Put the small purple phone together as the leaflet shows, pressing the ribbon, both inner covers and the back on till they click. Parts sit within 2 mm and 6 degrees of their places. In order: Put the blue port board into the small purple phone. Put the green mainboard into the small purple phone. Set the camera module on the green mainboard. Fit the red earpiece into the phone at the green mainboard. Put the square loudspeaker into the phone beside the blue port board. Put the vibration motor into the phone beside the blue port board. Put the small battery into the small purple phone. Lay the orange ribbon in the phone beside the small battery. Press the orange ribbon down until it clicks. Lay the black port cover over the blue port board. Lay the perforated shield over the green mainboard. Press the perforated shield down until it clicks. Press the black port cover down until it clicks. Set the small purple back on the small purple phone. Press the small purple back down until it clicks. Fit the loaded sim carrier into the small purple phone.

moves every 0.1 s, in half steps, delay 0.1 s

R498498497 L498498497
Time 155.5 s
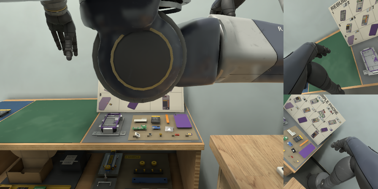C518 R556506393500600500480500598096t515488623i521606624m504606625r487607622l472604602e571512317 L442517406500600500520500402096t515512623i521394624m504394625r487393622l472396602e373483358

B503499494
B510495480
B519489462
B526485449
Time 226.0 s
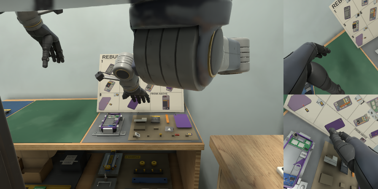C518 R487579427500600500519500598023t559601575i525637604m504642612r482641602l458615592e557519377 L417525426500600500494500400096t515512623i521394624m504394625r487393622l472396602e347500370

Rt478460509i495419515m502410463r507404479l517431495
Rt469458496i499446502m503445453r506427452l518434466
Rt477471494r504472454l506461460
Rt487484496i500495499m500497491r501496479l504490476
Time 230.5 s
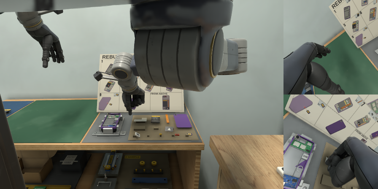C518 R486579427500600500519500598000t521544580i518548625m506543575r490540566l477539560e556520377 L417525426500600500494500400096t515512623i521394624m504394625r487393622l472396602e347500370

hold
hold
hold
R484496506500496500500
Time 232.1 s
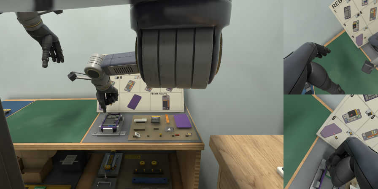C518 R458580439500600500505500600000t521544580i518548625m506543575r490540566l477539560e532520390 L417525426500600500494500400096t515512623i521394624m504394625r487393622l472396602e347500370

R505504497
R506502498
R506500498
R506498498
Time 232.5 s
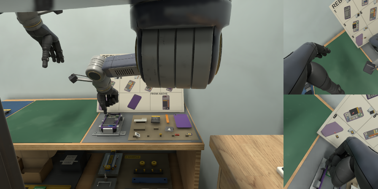C518 R458582439500600500504500600000t521544580i518548625m506543575r490540566l477539560e533521389 L417525426500600500494500400096t515512623i521394624m504394625r487393622l472396602e347500370

R506498498
R506498498
R505500497
R505500497
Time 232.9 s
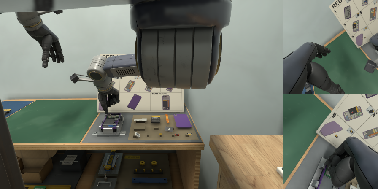C518 R459582439500600500504500600000t521544580i518548625m506543575r490540566l477539560e534521389 L417525426500600500494500400096t515512623i521394624m504394625r487393622l472396602e347500370

hold
Ri499500500
hold
R501496497
R501492497
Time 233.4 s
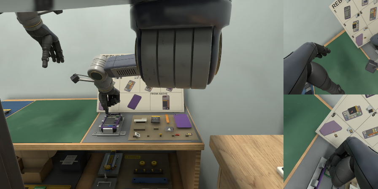C518 R460582439500600500504500600000t521544580i517548624m506543575r490540566l477539560e534521389 L417525426500600500494500400096t515512623i521394624m504394625r487393622l472396602e347500370

R502490499
R504490499
R508494497
R512500497
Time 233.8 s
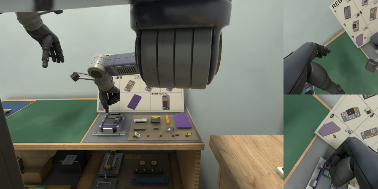C518 R460580439500600500504500600000t521544580i517548624m506543575r490540566l477539560e534521389 L417525426500600500494500400096t515512623i521394624m504394625r487393622l472396602e347500370

R511506498
R506508498
R503506498
R501504497
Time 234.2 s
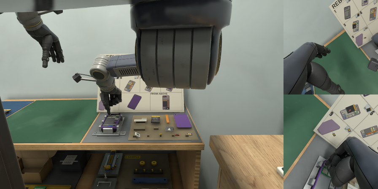C518 R462582439500600500504500600000t521544580i517548624m506543575r490540566l477539560e536522388 L417525426500600500494500400096t515512623i521394624m504394625r487393622l472396602e347500370

R501504497
hold
hold
Ri500501500
R502498499
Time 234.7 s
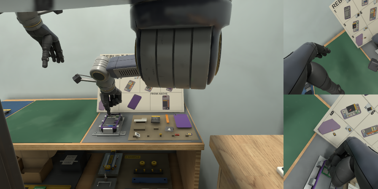C518 R462582439500600500504500600000t521544580i517547624m506543574r490540566l477539560e536522388 L417525426500600500494500400096t515512623i521394624m504394625r487393622l472396602e347500370

R502492499
R505482497500502500500e499484503
R510476493500506500500i500502501e507484500
R529480483500508500500e522492493
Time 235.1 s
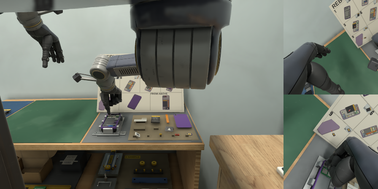C518 R462580439500600500505500600000t521544580i518546624m506543575r490540566l477539560e536520388 L417525426500600500494500400096t515512623i521394624m504394625r487393622l472396602e347500370

R553486472500510500500e544496483
R576494462500510500500e562500471
R585502458500510500500e573500461
R576506462500510500500e564500462
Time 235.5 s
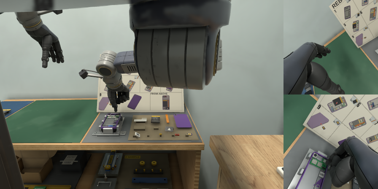C518 R473578434500600500512500599000t521544580i518548625m506543575r490540566l477539560e545519384 L417525426500600500494500400096t515512623i521394624m504394625r487393622l472396602e347500370

R559504470500508500500
R539502479499506498500
R521500488499504498500
R508500494500502500500
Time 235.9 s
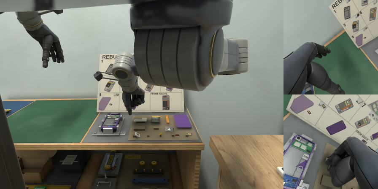C518 R486579427500600500518500598000t521544580i518548625m506543575r490540566l477539560e556520377 L417525426500600500494500400096t515512623i521394624m504394625r487393622l472396602e347500370

hold
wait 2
Rt500500508i498509502
Rt498492529i497528504
Rt496468542i497546502l501500500
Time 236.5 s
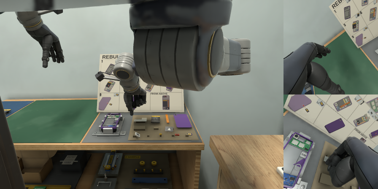C518 R487579427500600500519500598000t521544582i517549625m506543575r490540566l477539560e557520377 L417525426500600500494500400096t515512623i521394624m504394625r487393622l472396602e347500370

Rt495449533i499549497
Rt496454514i500534495l501500500
Rt498472500
hold
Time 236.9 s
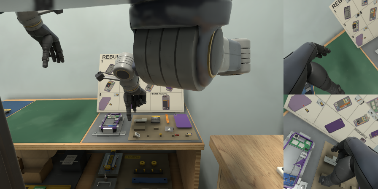C518 R487579427500600500519500598057t516499625i515599626m506543575r490540566l478539560e557520377 L417525426500600500494500400096t515512623i521394624m504394625r487393622l472396602e347500370

hold
hold
R508500494t500503501i500496501
R517500489t500511501i500488501
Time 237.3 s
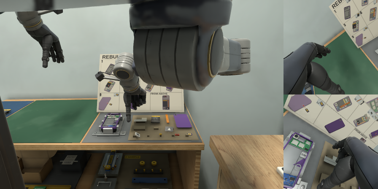C518 R487579427500600500519500598071t515488623i515605624m506543575r490540566l478539560e557520377 L417525426500600500494500400096t515512623i521394624m504394625r487393622l472396602e347500370

R528500484i500488501
R534500480t500511500i500487495e531492475
R539502476t500509495i500487486
R544502476t500511489i501487483
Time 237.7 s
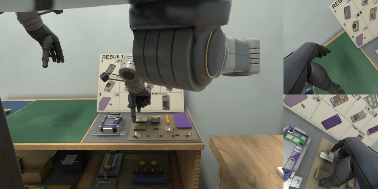C518 R493579424500600500519500598052t515500624i515590624m506543575r490540566l478539560e562519372 L417525426500600500494500400096t515512623i521394624m504394625r487393622l472396602e347500370

R546500475t501512483i501490488
R546502475t501510486i502490495
R544502476t501512492i501490499e532494457
R542502477t501510497i502488500e530486458
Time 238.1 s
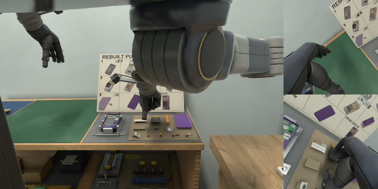C518 R503580419500600500519500598028t516515609i516574608m506543575r490540566l478539560e571519363 L417525426500600500494500400096t515512623i521394624m504394625r487393622l472396602e347500370

R545502477t501511499i501490500e528490455
R544502476t501508500i501495500e527496451
R544500476i500497500e526494449
R544502476t500506500e523488451
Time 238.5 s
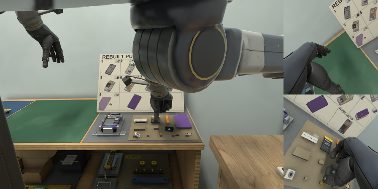C518 R512580414500600500519500598009t517528606i518562608m506543574r490540566l478539560e578517352 L417525426500600500494500400096t515512623i521394624m504394625r487393622l472396602e347500370

R544506476t500502498i501492497m500500499r500500499l501501499e521492448
R542510477t500499500i500499500m500501500r500501500l501500500
R539516476t501502499i501496499
R538518477t502513494i502490494m500500498r500500498l500500498
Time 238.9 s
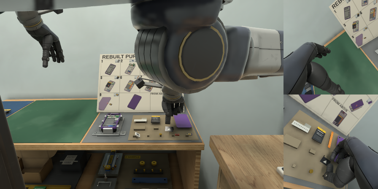C518 R522582409500600500519500598003t517532605i519557606m506543574r490540566l479539559e583516340 L417525426500600500494500400096t515512623i521394624m504394625r487393622l472396602e347500370

R532518483t500502500i500499500m500499500r500499500l500500499
R523516487t499498502i499506502m500500501r500500501l500500501
R512512492l500500501
R505506497i499504502
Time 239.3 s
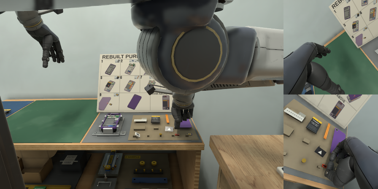C518 R529586405500600500519500598000t518536605i519556606m506543574r490540566l479539559e585516331 L417525426500600500494500400096t515512623i521394624m504394625r487393622l472396602e347500370

hold
R501498497
hold
hold
R499508498
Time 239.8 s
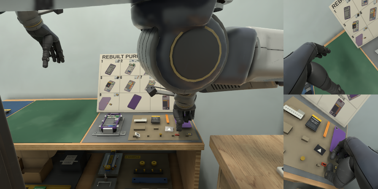C518 R530587405500600500519500598003t517534606i518560608m506544575r490540566l479539560e585517330 L417525426500600500494500400096t515512623i521394624m504394625r487393622l472396602e347500370

R498518497497502499500
R498522497e498510511
R499522498500500500500e497510507
R499518498
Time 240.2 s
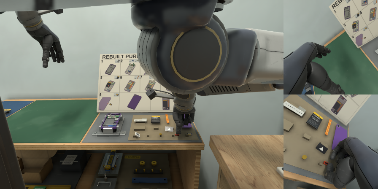C518 R530590404500600499520501598003t517534606i518560608m506544575r490540566l479539560e584519331 L417525426500600500494500400096t515512623i521394624m504394625r487393622l472396602e347500370

R501512497
R501506497
R499504498
hold
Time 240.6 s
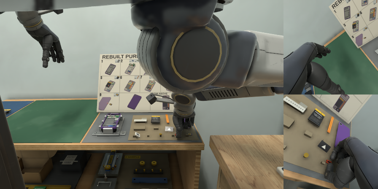C518 R530593404500600499520501598003t517534606i518560608m506544575r490540566l479539560e584521330 L417525426500600500494500400096t515512623i521394624m504394625r487393622l472396602e347500370

hold
hold
Rt500505500i501495500
hold
Ri500495500
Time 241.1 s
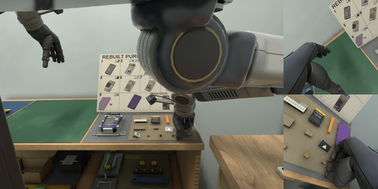C518 R530594404500600499520501598001t517535606i518559608m506544574r490540566l479539560e584521330 L417525426500600500494500400096t515512623i521394624m504394625r487393622l472396602e347500370

Rt500499500
Rt501499499i501497498m500500499r500500499
Rt501503497i501495496m500500497r500500497l500500498
Rt501506496i501494496l501500497
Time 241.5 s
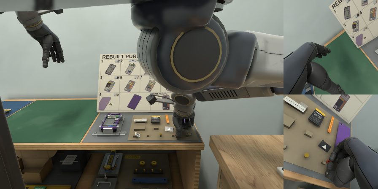C518 R530594404500600499520501598000t517536606i519555608m506544574r490540566l479539560e584521330 L417525426500600500494500400096t515512623i521394624m504394625r487393622l472396602e347500370

Ri501495497m500500497r500500497
Ri501494497m500500497r500500497l501501497
Rm500500497r500500497
Rm500500497r500500497l500500498
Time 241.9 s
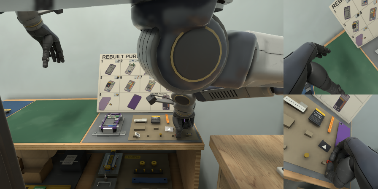C518 R530594404500600499520501598000t518536606i519555608m506544570r490540562l479539556e584521330 L417525426500600500494500400096t515512623i521394624m504394625r487393622l472396602e347500370

Rm500500497r500500497l500500498
hold
Rt500507496m500500497r500501497l500501498
R501496497
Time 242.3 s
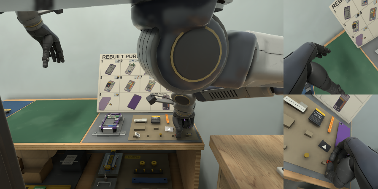C518 R530594404500600499520501598000t518536606i519555608m507544567r491540559l479540553e584521330 L417525426500600500494500400096t515512623i521394624m504394625r487393622l472396602e347500370

R501492497m500500497l500501498
R499486498t501507497m500501498r499501499
R499482498
R499480498
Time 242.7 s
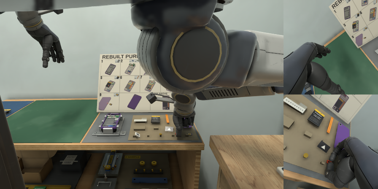C518 R530592404500600499520501598000t517536606i519555608m507544563r490541557l478541551e584520330 L417525426500600500494500400096t515512623i521394624m504394625r487393622l472396602e347500370

R501478497r500502499l500501500
R499482498
R499490498
R499494498
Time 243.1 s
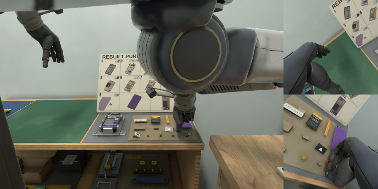C518 R530588404500600499520501598000t517536606i519555608m507545563r490543556l478542551e585517330 L417525426500600500494500400096t515512623i521394624m504394625r487393622l472396602e347500370

hold
hold
hold
R489486502
